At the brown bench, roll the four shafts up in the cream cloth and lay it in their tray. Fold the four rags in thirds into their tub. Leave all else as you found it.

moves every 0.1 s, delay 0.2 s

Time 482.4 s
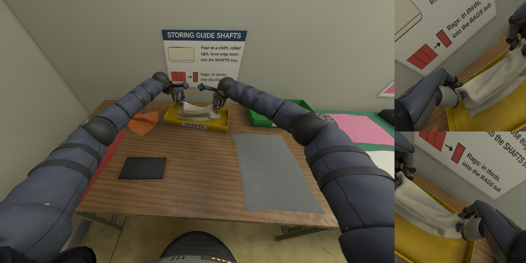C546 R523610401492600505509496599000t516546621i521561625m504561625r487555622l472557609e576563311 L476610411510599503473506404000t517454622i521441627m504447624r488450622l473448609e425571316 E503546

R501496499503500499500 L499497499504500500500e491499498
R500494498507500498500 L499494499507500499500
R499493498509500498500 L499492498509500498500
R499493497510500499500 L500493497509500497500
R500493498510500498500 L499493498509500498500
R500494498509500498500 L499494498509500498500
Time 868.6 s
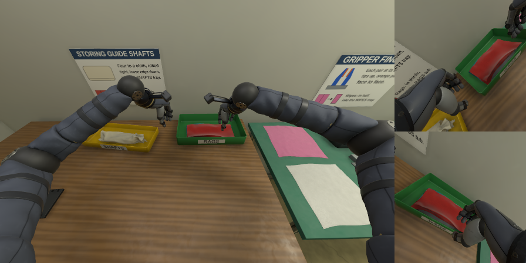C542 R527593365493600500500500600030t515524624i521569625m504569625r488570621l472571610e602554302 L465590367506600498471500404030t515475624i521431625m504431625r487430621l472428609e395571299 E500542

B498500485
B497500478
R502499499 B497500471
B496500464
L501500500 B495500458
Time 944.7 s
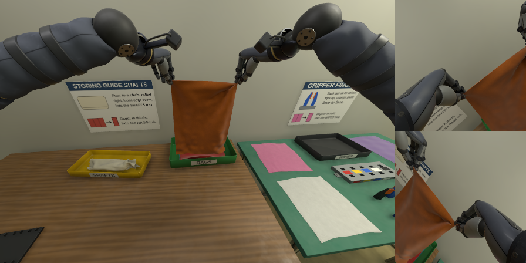C532 R537523372488589544458455579000t514544624i522552626m504549625r488547622l472549609e609533290 L476523372514587548486550414000t514457625i522450626m504453624r488453622l472451609e398520291 E500532

B500500500
hold
hold
hold
hold
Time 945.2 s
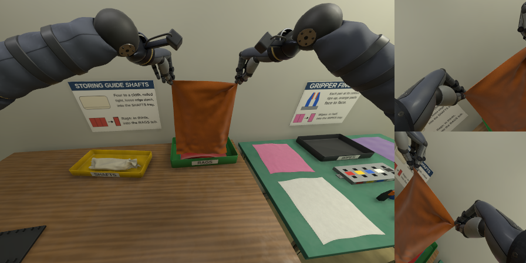C532 R537523372488589544458455579000t514544624i522552626m504549625r488547622l472549609e609533290 L476523372514587548486550414000t514457625i522450626m504453624r488453622l472451609e398520291 E500532

hold
hold
hold
hold
hold
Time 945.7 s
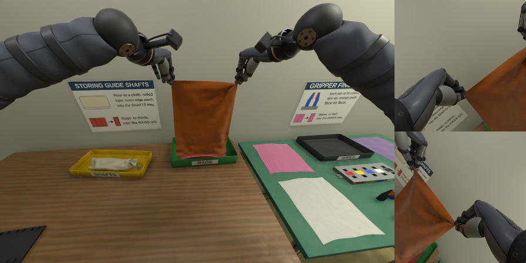C532 R537523372488589544458455579000t514544624i522552626m504549625r488547622l472549609e609533290 L476523372514587548486550414000t514457625i522450626m504453624r488453622l472451609e398520291 E500532

hold
hold
hold
hold
hold
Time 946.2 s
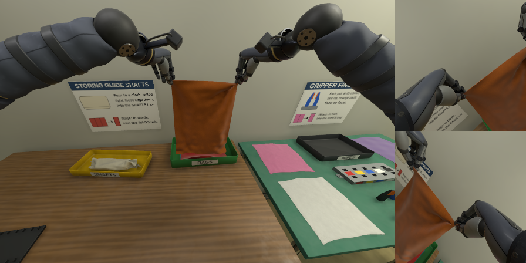C532 R537523372488589544458455579000t514544624i522552626m504549625r488547622l472549609e609533290 L476523372514587548486550414000t514457625i522450626m504453624r488453622l472451609e398520291 E500532

hold
R500500512501499500500 L500501510501499500500
R501501525502498500500 L501501520502498500500
R501503533502498500500 L501503528502497500500
R501504535503497501500 L501504530502497500500
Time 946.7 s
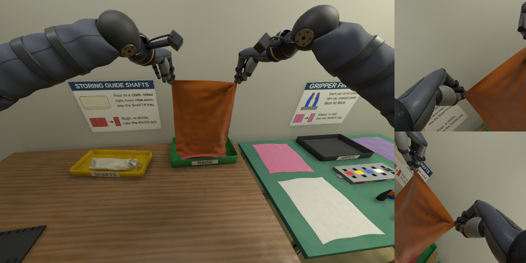C532 R537523377487588545457454578000t514544624i522552626m504549625r488547622l472549609e607534293 L477523376513586549487551415000t514457625i522450626m504453624r488453622l472451609e400521293 E500532

R501504535503497500500 L501504529503497500500
R501504534503497500500 L501504528503497500500e514502510
R501505532503498500500 L501505528503498500500e514502509
R501506531502498500500 L501507527502498500500
R501507530502499500500 L501508525502498500500
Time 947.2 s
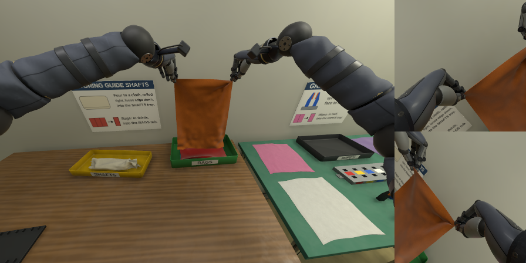C532 R538526396484586548453451573000t514544624i522552626m504549625r488547622l472549609e598536300 L477526392511584553491554416000t514457625i522450626m504453624r488453622l472451609e408522299 E500532

R500508528502499501500 L500508524502498500500
R500509524502499500500 L500509521502498500500
R500508521502499500500 L500508519
R500508518 L500508516501499500500
R500508515e489500504 L499508514
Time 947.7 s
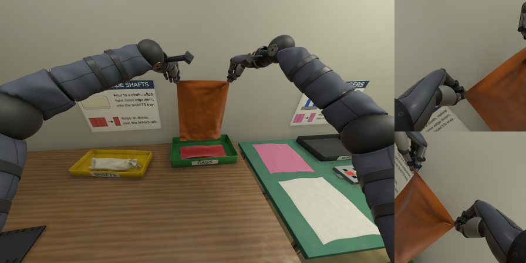C532 R538530410483585550451449571000t514544624i522552626m504549625r488547622l472549609e588539306 L477530404509583555493556417000t514457625i522450626m504453624r488453622l472451609e415526303 E500532

R499508512 L499508511
R500507509 L499507508
R499507506 L499506506
R500506505 L500506505
hold
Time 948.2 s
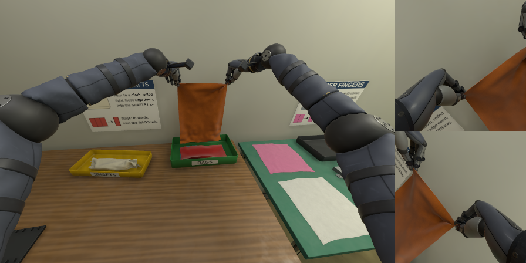C532 R537534416483585550451448570000t514544624i522552626m504549625r488547622l472549609e583539308 L477534410509582556494556418000t514457625i522450626m504453624r488453622l472451609e418529306 E500532

hold
hold
hold
hold
R500500500
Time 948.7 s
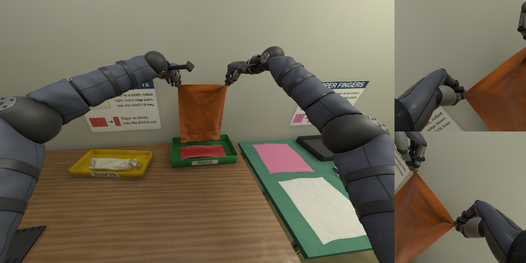C532 R538535417483585550452448570000t514544624i522552626m504549625r488547622l472549609e582540308 L477535411509582556494557418000t514457625i522450626m504453624r488453622l472451609e418529306 E500532

E496507
E490519
E486527
E489522
hold
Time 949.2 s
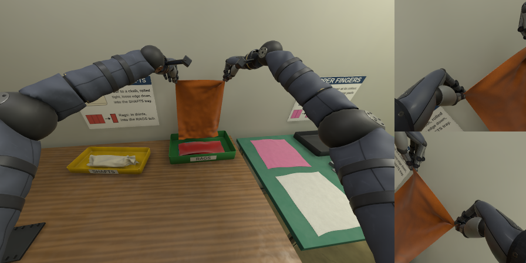C535 R532534418481585550449448569000t514544624i522552626m504549625r488547622l472549609e580539311 L471534411507582556496557418000t514457625i522450626m504453624r488453622l472451609e415528304 E498535

hold
hold
hold
hold
hold
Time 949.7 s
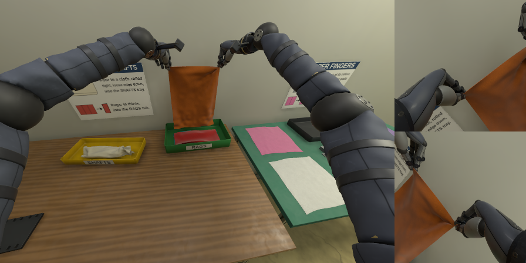C538 R527533419480585549448448568000t514544624i522552626m504549625r488547622l472549609e578538314 L467533410506582556498557418000t514457625i522450626m504453624r488453622l472451609e414527302 E497538

hold
hold
hold
hold
hold
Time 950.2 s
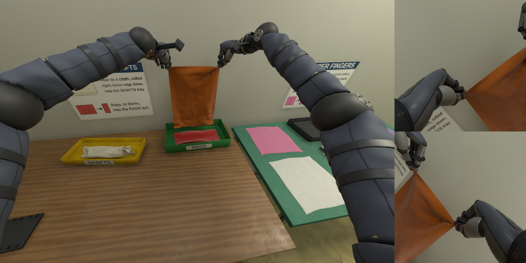C538 R527533419480585549448448568000t514544624i522552626m504549625r488547622l472549609e578538314 L467533410506582556498557418000t514457625i522450626m504453624r488453622l472451609e414527302 E497538

hold
hold
hold
hold
hold
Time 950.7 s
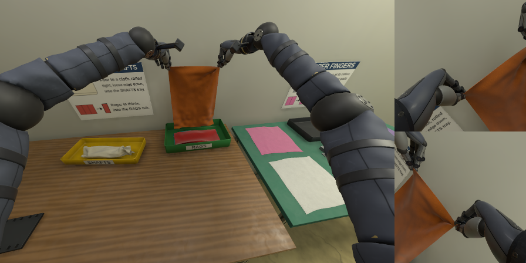C538 R527533419480585549448448568000t514544624i522552626m504549625r488547622l472549609e578538314 L467533410506582556498557418000t514457625i522450626m504453624r488453622l472451609e414527302 E497538

hold
hold
R501502498 L501502498
R502505496 L502505496
R503506495 L502506495
R502505495 L502505496
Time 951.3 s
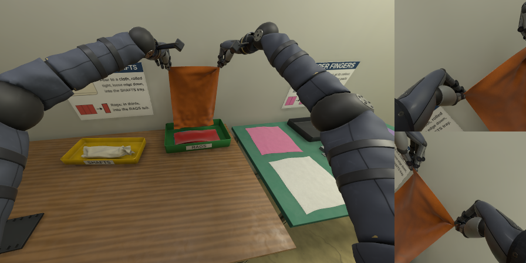C538 R528534419480585550448448568000t514544624i522552626m504549625r488547622l472549609e580539313 L467534410506582556498557418000t514457625i522450626m504453624r488453622l472451609e413527302 E497538

R501505495 L501505496
R501506496500499500500 L501505495e496498497
R501505496 L500505495
R501504495 L501504495
R501503494 L501504494
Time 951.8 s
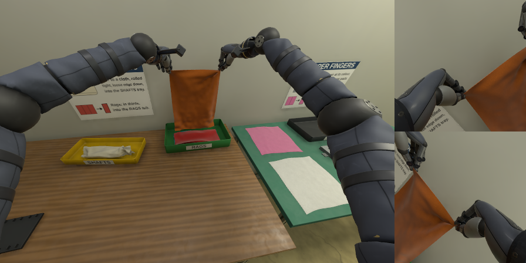C538 R528537417480585549447448567000t514544624i522552626m504549625r488547622l472549609e584541312 L468537407506582557498557418000t514457625i522450626m504453624r488453622l472451609e411527301 E497538

R501503493499500500500 L501503493499500500500
R501502492 L501502493
R501502492499500500500 L501501492499500500500
R501502492498500500500 L501501492499500500500
R502501492 L501501492
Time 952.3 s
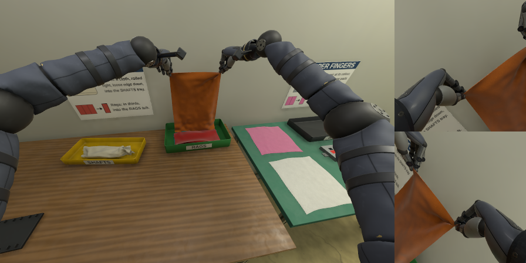C538 R529538413480585549447449568000t514544624i522552626m504549625r488547622l472549609e588542311 L469538404506583556498556417000t514457625i522450626m504453624r488453622l472451609e409528300 E497538

R501501492499500499500 L501501492498500500500
R501502492499500499500 L501502492
R502503491498500500500 L501503491
R502504491 L501504491498500499500
R501505491499500500500 L501504491
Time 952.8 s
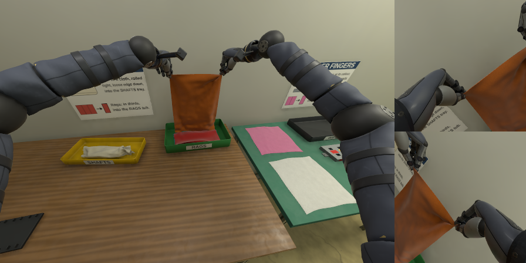C538 R530539409481586547447451569000t514544624i522552626m504549625r488547622l472549609e592543309 L469539400506584554498554416000t514457625i522450626m504453624r488453622l472451609e407527299 E497538

R501505491498500500500 L501505491498500500500
R501505490e508499496 L501506490
R501505491498499499500e507498496 L501505491498500500500
R501502494 L501503494
R500501498500500500500
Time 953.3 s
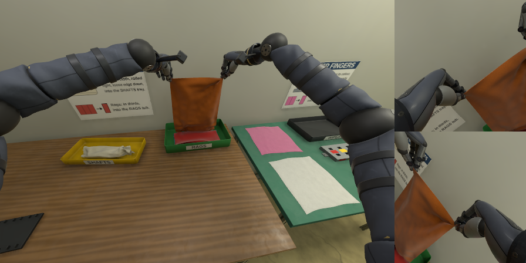C538 R530542404481588544447453571000t514544624i522552626m504549625r488547622l472549609e596543307 L470542395506585552499552414000t514457625i522450626m504453624r488453622l472451609e404528298 E497538

hold
hold
hold
hold
hold
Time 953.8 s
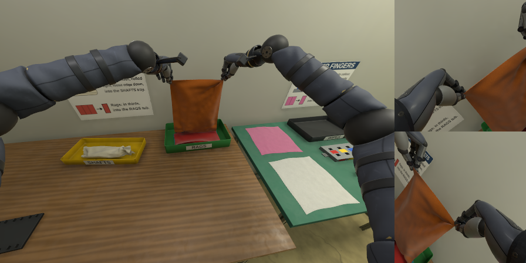C538 R530543403481588544447453571000t514544624i522552626m504549625r488547622l472549609e597543307 L470543394506586551499551414000t514457625i522450626m504453624r488453622l472451609e404528298 E497538

L501499500
hold
hold
hold
hold
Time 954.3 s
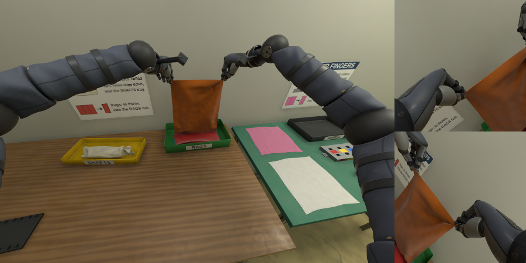C538 R530543403481588544447453571000t514544624i522552626m504549625r488547622l472549609e597543307 L471543394506586551499551414000t514457625i522450626m504453624r488453622l472451609e404528298 E497538

hold
hold
hold
hold
hold
hold
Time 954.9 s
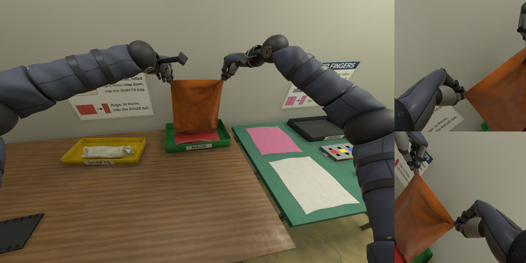C538 R530543403481588544447453571000t514544624i522552626m504549625r488547622l472549609e597543307 L471543394506586551499551414000t514457625i522450626m504453624r488453622l472451609e405528298 E497538

hold
R501505493499500500500 L501505493499500500500
R502511486498500500500 L502511486498500500500
R503513484497500500500 L502513483498500500500e492501495
R503513484 L503513484498500499500e494500496
R503513485498500499500 L502513486498500499500
R502514486497500499500 L502514487497500500500
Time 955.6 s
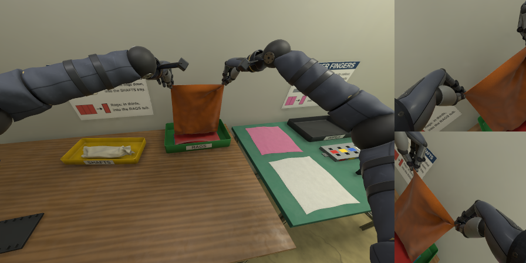C538 R531548397481589541447455572000t514544624i522552626m504549625r488547622l472549609e602546304 L471548388507587548499549413000t514457625i522450626m504453624r488453622l472451609e402528297 E497538

R501514488497500500500 L502514487497500500500
R502513489497500500500 L501513488497500500500
R501512490 L501512490
R501511492 L501511492
R501511495498500499500 L501511494499500500500
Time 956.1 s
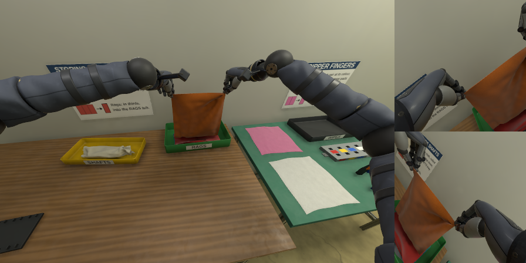C538 R532555390482591537447459574000t514544624i522552626m504549625r488547622l472549609e607548301 L472555381507589545499545411000t514457625i522450626m504453624r488453622l472451609e399530296 E497538

R501510497 L500510497498500500500
R500510500 L500510500
R500510502499500500500 L499511503498500500500
R499511505e498502502 L499511506
R499512509499500500500e496500503 L499511508499500499500
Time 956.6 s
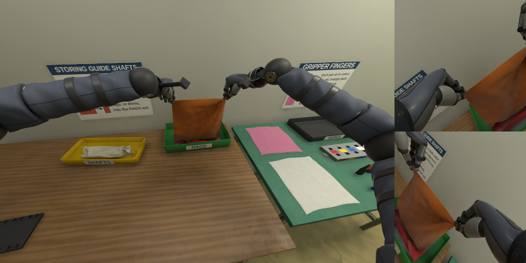C538 R532561389482592535446461575000t514544624i522552626m504549625r488547622l472549609e608551300 L472561380507590543499543410000t514457625i522450626m504453624r488453622l472451609e398533296 E497538

R498513513499500500500 L498512512499500499500e503504503
R497513515498500500500 L497514515
R497513517 L497513518499500500500
R498514518 L497515518
R498514519500500500500 L498514518499500500500
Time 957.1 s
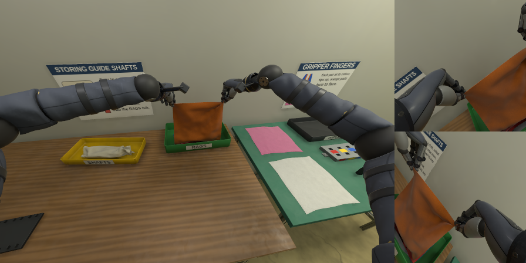C538 R531568396482593533446463576000t514544624i522552626m504549625r488547622l472549609e603552303 L471567387508591541499541409000t514457625i522450626m504453624r488453622l472451609e400536299 E497538

R497514518499500500500 L498514518
R497514517 L497514518
R497513517 L497513517500500500500
R497514517499500499500 L497513516499500500500
R498514517 L498514516e509505506
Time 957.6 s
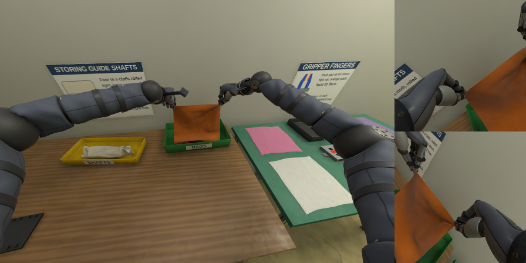C538 R530575406482593532446464576000t514544624i522552626m504549625r488547622l472549609e596555308 L470575397508592539499539408000t514457625i522450626m504453624r488453622l472451609e404541302 E497538

R498514516 L498514516499500499500
R498514515499500500500 L498514515
R498515514 L497515515499499500500
R497514514499500500500 L497515514499500500500
R498514514499500500500 L498515513498500500500
